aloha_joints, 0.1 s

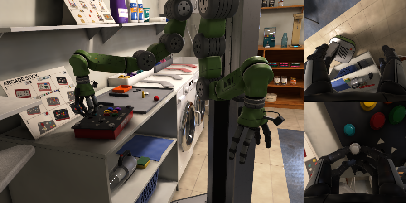R joints -9 16 37 49 134 128 5, 582 -114 85, 0 0 -100, -75 67 0, 23, tips 18 -19 146, 18 20 147, -18 7 142, -18 -6 142. L joints 89 -22 17 124 105 165 -141, 86 439 75, 0 0 -100, 92 39 0, 126, tips 18 74 147, 18 -74 147, -18 -74 147, -18 74 147. Torso joints 814. Base. Camera 568 1068 477, -24 -93 -29, -96 27 -5
[1.554, -0.392, 0.295, 2.160, 1.837, 2.872, -2.463, 1.00, 0.018, 0.074, 0.147, 0.018, -0.074, 0.147, -0.018, -0.074, 0.147, -0.018, 0.074, 0.147, -0.164, 0.276, 0.649, 0.862, 2.343, 2.239, 0.092, 0.18, 0.018, -0.019, 0.146, 0.018, 0.020, 0.147, -0.018, 0.007, 0.142, -0.018, -0.006, 0.142, 0.814, 0.000, 0.000, 0.000]

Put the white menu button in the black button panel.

[1.554, -0.392, 0.295, 2.160, 1.837, 2.872, -2.463, 1.00, 0.018, 0.074, 0.147, 0.018, -0.074, 0.147, -0.018, -0.074, 0.147, -0.018, 0.074, 0.147, -0.161, 0.276, 0.645, 0.864, 2.345, 2.235, 0.100, 0.07, 0.018, -0.008, 0.142, 0.018, 0.003, 0.141, -0.018, 0.003, 0.141, -0.018, -0.002, 0.141, 0.814, 0.000, 0.000, 0.000]
